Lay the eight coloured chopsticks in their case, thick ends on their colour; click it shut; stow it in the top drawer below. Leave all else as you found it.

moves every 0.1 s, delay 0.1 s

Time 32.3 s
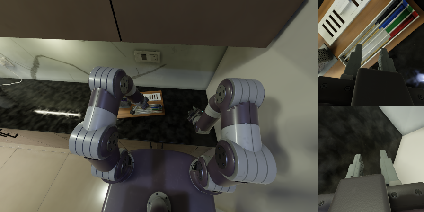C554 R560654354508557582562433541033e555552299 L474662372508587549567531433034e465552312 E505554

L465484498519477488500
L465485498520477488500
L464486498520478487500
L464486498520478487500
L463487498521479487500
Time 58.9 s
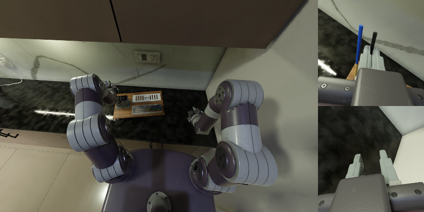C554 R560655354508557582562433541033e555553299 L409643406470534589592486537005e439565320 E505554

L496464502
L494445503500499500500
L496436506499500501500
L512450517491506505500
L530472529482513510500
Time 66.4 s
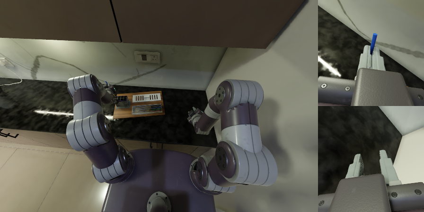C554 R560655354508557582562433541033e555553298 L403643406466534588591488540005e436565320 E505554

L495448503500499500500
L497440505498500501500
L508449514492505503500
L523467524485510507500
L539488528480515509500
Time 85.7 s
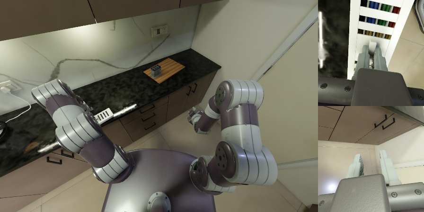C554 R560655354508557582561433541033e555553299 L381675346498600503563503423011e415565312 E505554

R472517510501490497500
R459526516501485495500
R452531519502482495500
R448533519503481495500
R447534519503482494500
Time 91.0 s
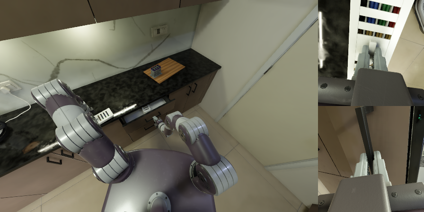C555 R492718373451540578479408533013e524627319 L382675346498600503563503423011e415565311 E505554

R530502454
R531502453
R531502453
R531503454
R530503455
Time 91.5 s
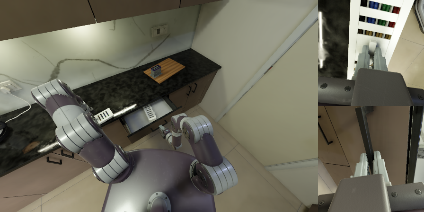C554 R506718350450539578479408533013e531627316 L382675346498600503563503423011e415565311 E505554

R528503458
R526503462
R523503467
R519503472498501498500
R516503477
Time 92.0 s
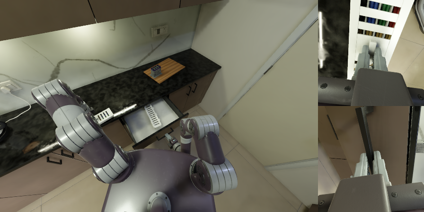C554 R518718332450538577479408532013e544632313 L382675346498600503563503423011e415565312 E505554

R513503482
R511503486
hold
R505503495
hold
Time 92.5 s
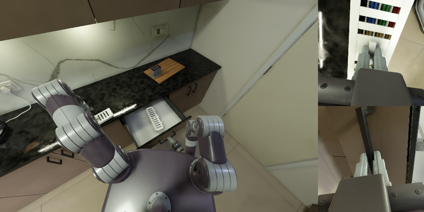C554 R522718326450539577479408533013e552634311 L382675346498600503563503423011e415565312 E505554

hold
L515497500500503500500
L530497501500507500500
L547497501500511500500
L557496502500515500500
L565496502500520500500
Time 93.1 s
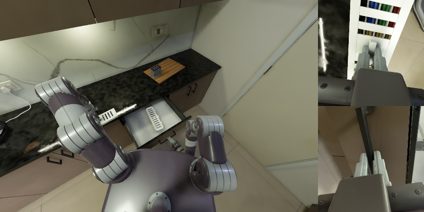C554 R522718326450539578479408533013e552634311 L392675347498600503556504417011e421562313 E505554

L567496503499524499500
L567497503499528499500
L564497502499530500500
L558497502500530500500
L553497501500530499500
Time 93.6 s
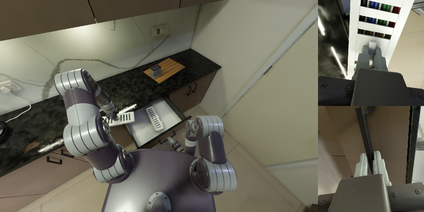C554 R522718326451539578479408533013e551634311 L425674348498600503516503401011e439556314 E505554

L548497501499530499500
L543498501499530500500
L539498501499530500500
L536498501500530500500
L533498501500530500500
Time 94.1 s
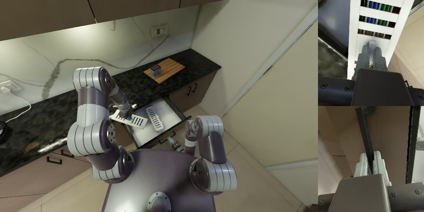C554 R522718326451539578479408533013e551634311 L448673349499600502463501407011e452554315 E505554

L531499501499530499500
L528502501499530499500
L525508501500529499500
L519529501500520499500
L512551500500509499500
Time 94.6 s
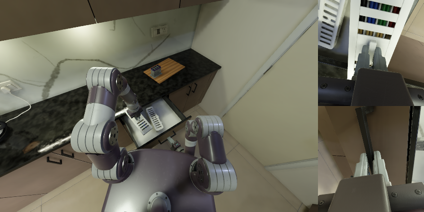C554 R522718326451539578479408533013e551634311 L462675349501600501420501440011e460555317 E505554

L506564500
L502565500500501500500
L501563499
L501558499
L500549499
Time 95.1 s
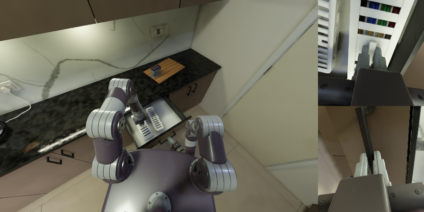C554 R522718326451539578479408533013e551634311 L465705350501600500415501447011e464580332 E505554

L500539499
L500529499
L501520500
L501509500
hold
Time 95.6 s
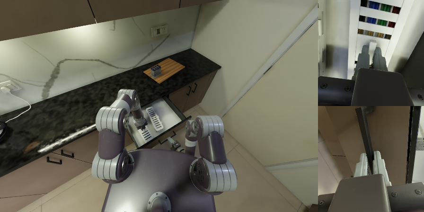C554 R522718326450539578479408533013e551634311 L465725349501600500415501447011e464599336 E505554

L500499499
L500499499
hold
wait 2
L501500499
L501502499
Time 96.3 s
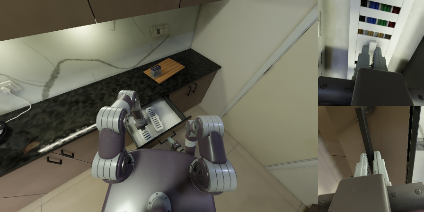C554 R522718326450539578479408533013e551634311 L465726349501600500415501447011e464600336 E505554

L501504499
L501504499
L501504500501500500500
R501499499500500500500 L501499499500500500500
hold
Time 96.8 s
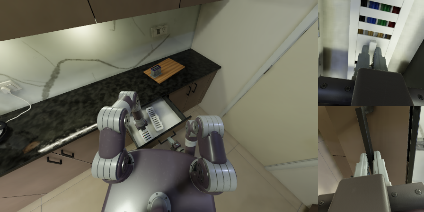C554 R521718326450539578479408533013e551634312 L465728350501600500415501447011e464602336 E505554

hold
L500499500
hold
hold
hold
L501499499501500500513
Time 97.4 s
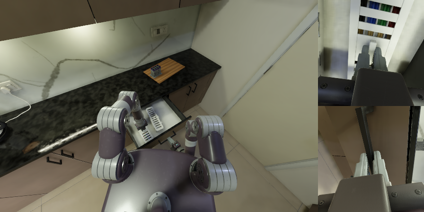C554 R521718325450539578479408533013e551634311 L465727349501600500415501447011e463601335 E505554

hold
hold
hold
L500496499
L500485499
L500471499
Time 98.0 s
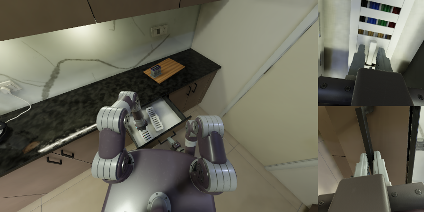C554 R521718325450539578479408533013e551634311 L465727349501600501415502447024e464601335 E505554

L500455499
R500500501 L500444499
R497500505 L499439499
R493500511 L498439499499499501536
R488500519 L497439499
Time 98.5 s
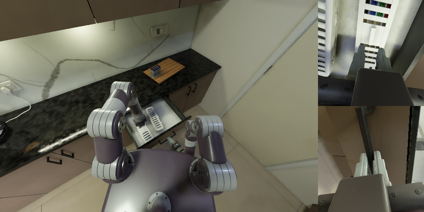C554 R521718326450539578479408533013e550634311 L465704349501600502415502447024e462579330 E505554

R484500526 L493439500499498501500
R480500532 L485441501499495500500
R477500537 L474448502499491500500
R474500541 L459462504499486500500
R473500542 L448477506499483500500
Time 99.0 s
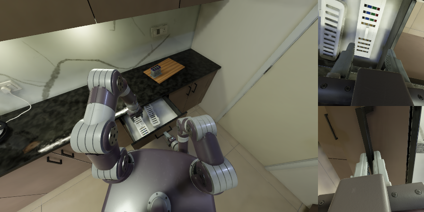C554 R513718340451539578479408533013e537630315 L459674350501600502420502440060e458555316 E505554

R473500543 L445490507499482501500
R473501542 L450498506499484501500
R474501542499500499500 L461501505500488501500
R475501540498500499500 L473502503500492501500
R475501540 L486501501
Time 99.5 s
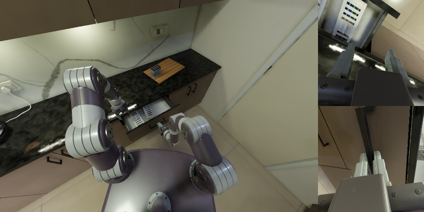C554 R499718362451538578479408532013e528627318 L435668353501600501439502421060e445553314 E505554

R475501540
R475501539
R477501537 L501499501500499500500
R479501534
R481501530 L500500500
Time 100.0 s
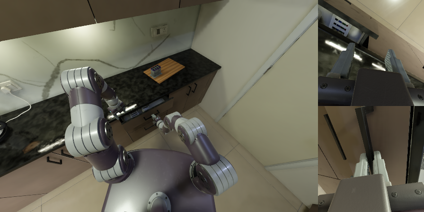C554 R485718383451539578479408533013e522630320 L431669353500600502442501419060e443554315 E505554

R484501526
R487501521
R490501516
R492501512
R496501506
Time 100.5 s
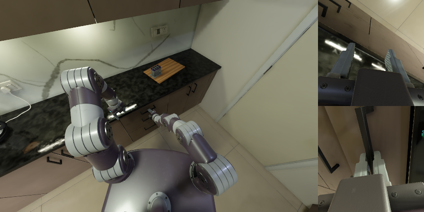C554 R476718398451539578479408533013e521636321 L431669353500600501442501418060e443554314 E505554

R499501502498500499500
hold
R499501502
L500500501
hold
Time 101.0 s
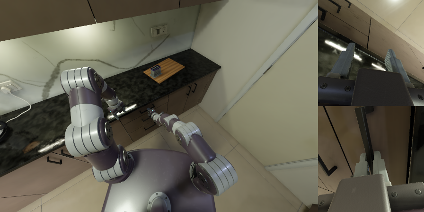C554 R474718400451540577478409534013e520638321 L431669353500600501442501418060e443554315 E505554

hold
hold
L500500501
hold
L501499500
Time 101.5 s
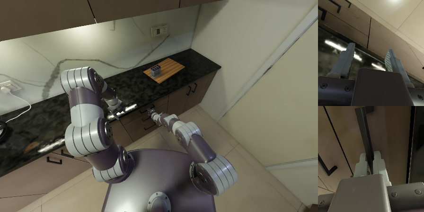C554 R474718400451540577478409534013e520637321 L431669353500600501442501418060e443554315 E505554

hold
hold
R500500500500500500500
hold
hold
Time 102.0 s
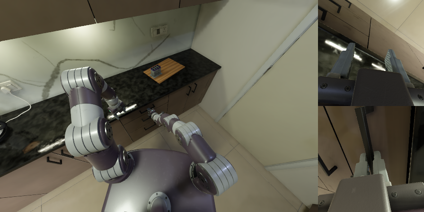C554 R475718400451540577478409534013e520637321 L431669353500600501442501418060e443554314 E505554

hold
hold
R501499499500500500500
hold
hold
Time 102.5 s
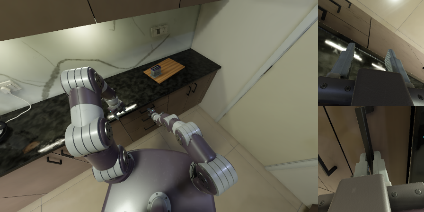C554 R475718399451540577478408534013e520637321 L431669353500600501442501418060e443554314 E505554

hold
R501498499
hold
hold
hold
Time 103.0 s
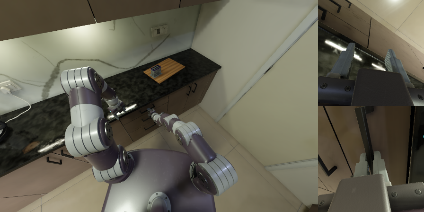C555 R475718399451540577478408534013e521637320 L431669353500600501442501418060e443554314 E505554

R501498499500500500523
hold
R501499498
hold
R502498496
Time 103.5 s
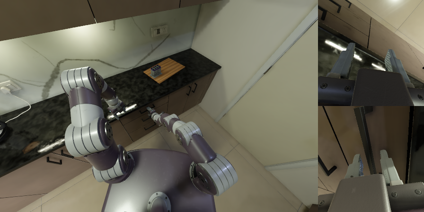C554 R475718399451540577478408534036e520637321 L431669353500600501442501418060e443554314 E505554

R509493487499500500500
R516488477499500500524
R521482468
R523481464
R520483468
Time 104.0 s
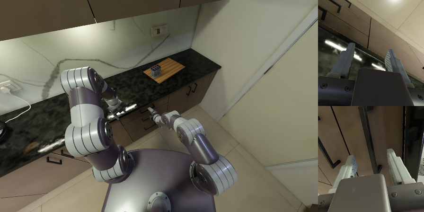C554 R480714391451541577478409535060e521627321 L431669353500600501442501418060e443554314 E505554

R515487476
R508493487
R503497495
hold
hold
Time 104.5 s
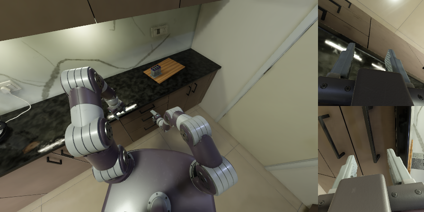C554 R486709381451541577478409535060e523618320 L431669353500600501442501418060e443554314 E505554

hold
hold
hold
hold
hold
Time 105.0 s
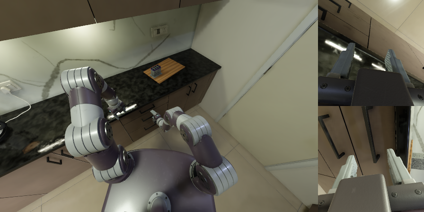C554 R486709381451541577478409535060e523618320 L431669353500600501442501418060e443554314 E505554

hold
hold
hold
hold
hold
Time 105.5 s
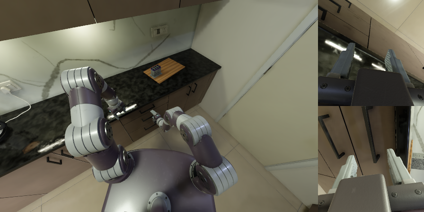C554 R486709381451541577478409535060e523618320 L431669353500600501442501418060e443554314 E505554

done
